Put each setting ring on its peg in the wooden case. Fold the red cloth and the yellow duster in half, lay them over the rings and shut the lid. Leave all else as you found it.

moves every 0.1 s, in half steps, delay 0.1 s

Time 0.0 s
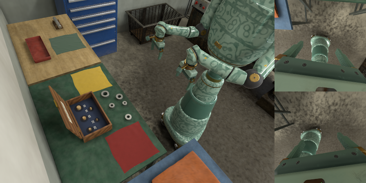C551 R557718523500600500462500592110e629665532 L588697433500600500461500592110e650642395

hold
L504506495
L511516487500500500496
L523534472
L534552455500500500491
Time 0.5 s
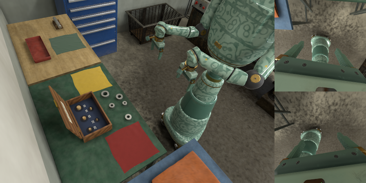C551 R556718523500600500461500592110e629665532 L591701430500600500461500592106e653643393

L543566446
L545572442500500500491
L546574440
L546574440500502500491
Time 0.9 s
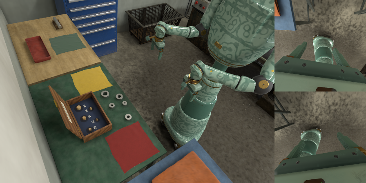C551 R557718523500600500461500592110e629665532 L600716418500600500461500592088e664646389

L546570440
L544568444500500500491
L536556454
L525538467
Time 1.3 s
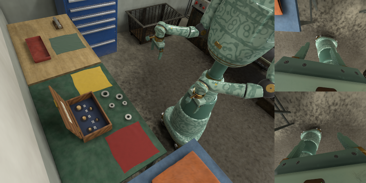C551 R557718523500600500461500592110e629665532 L608729407501600500462500592070e671648387

L513520483
L505508493
hold
L502498501
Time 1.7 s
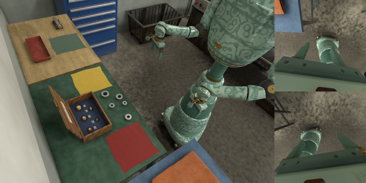C551 R556718523500600500461500592110e629665532 L610733404500600500462500592070e674648387

hold
hold
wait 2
R500498500502498501500
R497496497503492503500
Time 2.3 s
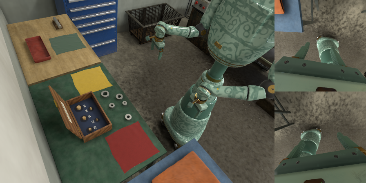C551 R556718523500600500461500592110e629665532 L611733404500600500461500592070e674648387

R489496494505482504500
R484494490509472505500
R479490488514464509500
R476488485517456511500
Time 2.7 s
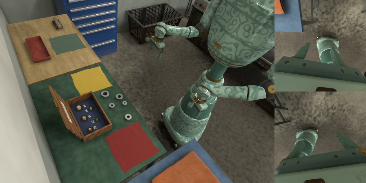C551 R553716521494600507444491583110e628664532 L611733404500600500461500592070e674648387

R472486479521448512500e489498507
R467482473525440513500e486498510
R464480470531432514500e485498507
R462476465537424516500e485498505
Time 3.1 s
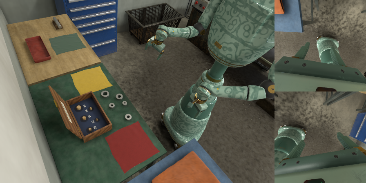C551 R547713517482597518420475554110e626664533 L611733404500600500461500592070e674648387

R463474456541418515500e485496507
R463472450548412515500e484496509
R466470443554408516500e484496509
R471470434560402516500e483496511
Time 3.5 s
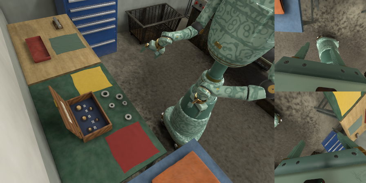C551 R538707505452582530412458476110e621663535 L611733404500600500461500592070e674648387

R479472428568400517500e484496513
R489476421576398519500e484496515
R496482413581392523500e484496522
R498492408574394530500e485498529
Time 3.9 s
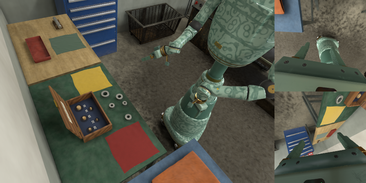C551 R535702488421558521465485408110e617662538 L611733404500600500461500592070e674648387

R500506415549408529500e492502533
R505518427521424523500e499504536
R515524437501434513500e503502539
R528528440493436506500e504500540
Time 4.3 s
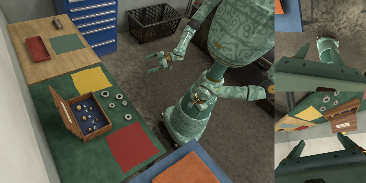C551 R536704474410542487518508402110e616662543 L611733404500600500461500592070e674648386

R540530444492436504500e504500540
R550528450491438501500e501500539
R558520459493436502500e496496541
R555508471494434504500
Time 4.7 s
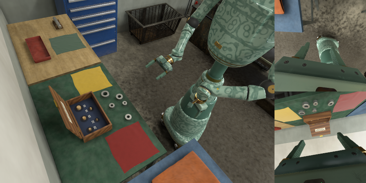C551 R545711462425539446560505420110e617662550 L611733404500600500461500592070e674648387

R552502485500434506500
R557500495507430511500
R563500502516424519500
R573506505526418529500e466476534
